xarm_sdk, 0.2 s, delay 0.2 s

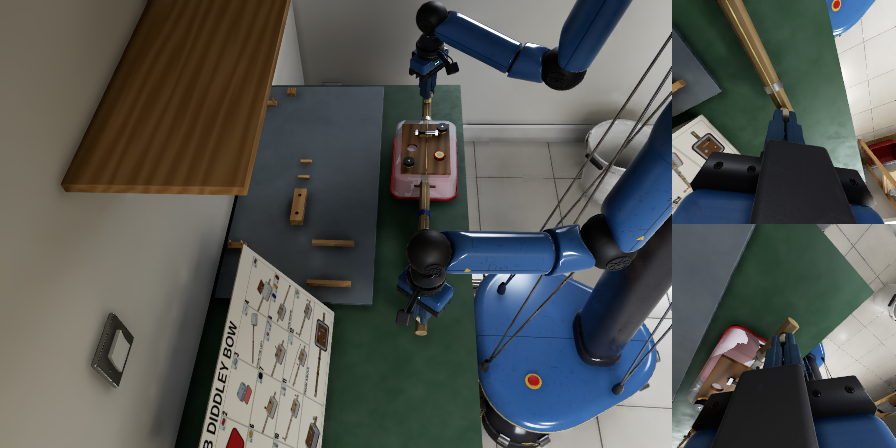R 422 -376 99, 0 0 -100, -68 -73 0, 7. L 442 280 97, 1 0 -100, -80 60 -1, 7. Base. Camera 493 830 1142, 11 -59 -80, -99 -8 -8
right.set_servo_cartesian([422.5, -376.0, 98.9, -179.9, -0.1, -42.7])
right.set_gripper_position(60)
left.set_servo_cartesian([442.1, 280.3, 96.5, -179.6, 0.0, -126.8])
left.set_gripper_position(60)
base.move(0.0, 0.0, 0.0)

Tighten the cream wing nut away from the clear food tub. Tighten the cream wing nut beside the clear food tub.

right.set_servo_cartesian([422.9, -373.1, 98.8, -179.4, 0.0, -52.1])
right.set_gripper_position(0)
left.set_servo_cartesian([441.5, 278.1, 96.3, -179.9, 0.1, -127.2])
left.set_gripper_position(0)
